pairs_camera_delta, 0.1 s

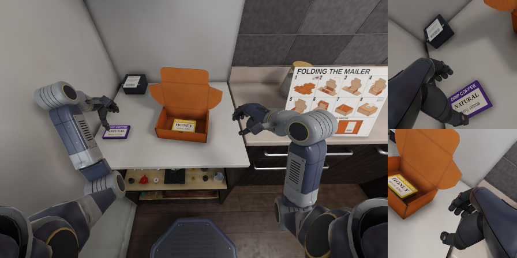R 165 -15 527, -22 43 87, -20 -90 39, 44, tips 15 17 125, 21 76 125, 4 76 125, -13 77 121, -27 79 109. L -353 -45 618, -1 63 78, 0 78 -63, 87, tips 15 4 124, 21 -98 125, 4 -98 125, -13 -98 122, -28 -98 106. Base. Camera 553, 0 -63 -78

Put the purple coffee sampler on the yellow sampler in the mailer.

R: grip=+1 thumb thumb_x=+0 thumb_y=+0 thumb_z=+0 index index_x=+1 index_y=+0 index_z=+0 middle middle_x=+0 middle_y=+0 middle_z=-1 ring ring_x=+0 ring_y=-1 ring_z=+0 little little_x=-1 little_y=+0 little_z=+0 | L: position x=-17 y=+18 z=+20 rotation rx=+0.0 ry=-0.1 rz=-0.6 grip=-1 thumb thumb_x=+0 thumb_y=+0 thumb_z=+0 index index_x=+0 index_y=+0 index_z=+0 middle middle_x=+0 middle_y=+0 middle_z=+0 ring ring_x=+0 ring_y=+0 ring_z=+0 little little_x=+0 little_y=+0 little_z=+0 | base forward=+0 left=+0 turn_left=+0.0
